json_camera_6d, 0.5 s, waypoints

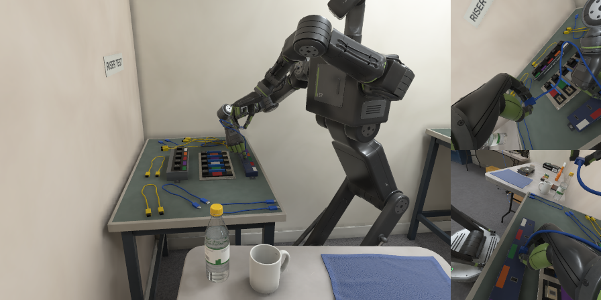R 86 25 1382, 35 88 32, 4 33 -94, 0, tips 15 36 124, 17 56 126, 6 45 62, -10 43 56, -22 42 51. L 62 -96 1178, -10 97 23, 99 11 -4, 12, tips 14 -32 124, 23 -59 125, 6 -60 125, -10 -43 56, -22 -42 51. Base. Camera 553, -1 -94 -35
{"right": {"position": [0.086, 0.025, 1.382], "rotation": [0.937, -0.340, -0.081, 0.036, 0.326, -0.945], "gripper": 0.000, "thumb": [0.015, 0.036, 0.124], "index": [0.017, 0.056, 0.126], "middle": [0.006, 0.045, 0.062], "ring": [-0.010, 0.043, 0.056], "little": [-0.022, 0.042, 0.051]}, "left": {"position": [0.062, -0.096, 1.178], "rotation": [0.060, -0.229, 0.972, 0.993, 0.112, -0.035], "gripper": 0.012, "thumb": [0.014, -0.032, 0.124], "index": [0.023, -0.059, 0.125], "middle": [0.006, -0.060, 0.125], "ring": [-0.010, -0.043, 0.056], "little": [-0.022, -0.042, 0.051]}, "base": [0.000, 0.000, 0.000]}

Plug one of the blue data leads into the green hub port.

{"right": {"position": [0.086, 0.025, 1.383], "rotation": [0.937, -0.338, -0.081, 0.036, 0.327, -0.944], "gripper": 0.005, "thumb": [0.016, 0.034, 0.124], "index": [0.016, 0.062, 0.125], "middle": [0.006, 0.044, 0.067], "ring": [-0.010, 0.041, 0.059], "little": [-0.022, 0.040, 0.054]}, "left": {"position": [0.062, -0.096, 1.177], "rotation": [0.060, -0.229, 0.972, 0.993, 0.112, -0.035], "gripper": 0.000, "thumb": [0.016, -0.045, 0.120], "index": [0.023, -0.053, 0.123], "middle": [0.006, -0.054, 0.122], "ring": [-0.011, -0.043, 0.056], "little": [-0.021, -0.042, 0.051]}, "base": [0.000, 0.000, 0.000]}
